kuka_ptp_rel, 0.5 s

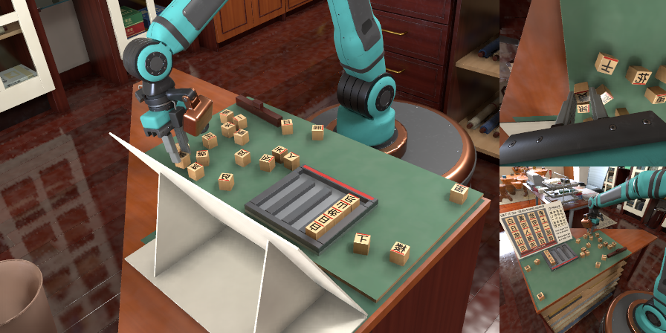R joints -8 13 106 10 64 -112, 716 133 763, -7 15 -99, -90 -44 0, 25. Camera 1037 1113 1430, -36 -73 -58, -86 51 -9

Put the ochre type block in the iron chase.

PTP_REL {A1 -5.46, A2 -2.94, A3 0.21, A4 0.48, A5 -1.50, A6 25.54}
GRIP(0.0)
